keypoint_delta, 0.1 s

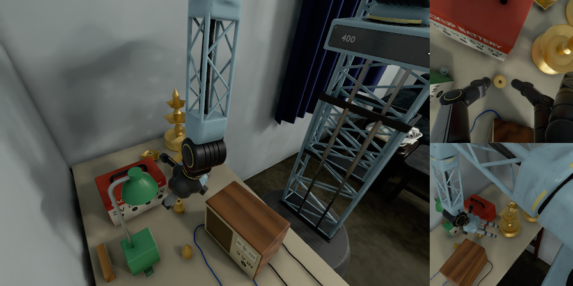R -101 565 451, -31 91 27, 54 -7 84, 41, tips 0 -33 176, 30 124 158, 0 31 178, -30 124 157. Camera 1415, 2 61 80, 100 -4 0

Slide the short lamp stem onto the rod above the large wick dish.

R499526499498501497503500504t500501500i500501499m500499500r500500501
